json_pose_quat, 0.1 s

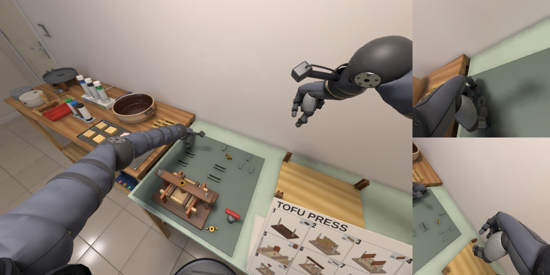R 514 -220 1223, 0 0 -100, 100 0 0, 17, tips 15 24 124, 15 69 125, 6 43 74, -10 40 66, -22 39 60. L 728 165 830, 1 0 -100, -100 0 -1, 21, tips 17 -22 106, 17 -72 107, 6 -43 74, -10 -40 66, -21 -39 60. Base. Camera 130 8 1515, 69 7 -72, 10 -99 0
{"right": {"position": [0.514, -0.220, 1.223], "rotation": [0.000, -0.708, -0.707, 0.000], "gripper": 0.017, "thumb": [0.015, 0.024, 0.124], "index": [0.015, 0.069, 0.125], "middle": [0.006, 0.043, 0.074], "ring": [-0.010, 0.040, 0.066], "little": [-0.022, 0.039, 0.060]}, "left": {"position": [0.728, 0.165, 0.830], "rotation": [0.002, -0.708, 0.706, -0.004], "gripper": 0.021, "thumb": [0.017, -0.022, 0.106], "index": [0.017, -0.072, 0.107], "middle": [0.006, -0.043, 0.074], "ring": [-0.010, -0.040, 0.066], "little": [-0.021, -0.039, 0.060]}, "base": [0.000, 0.000, 0.000]}

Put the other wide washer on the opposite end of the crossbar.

{"right": {"gripper": 0.016, "thumb": [0.015, 0.025, 0.124], "index": [0.016, 0.069, 0.125], "middle": [0.007, 0.043, 0.075], "little": [-0.021, 0.039, 0.060]}, "left": {"position": [0.728, 0.166, 0.825], "thumb": [0.017, -0.021, 0.106], "middle": [0.006, -0.044, 0.073]}}
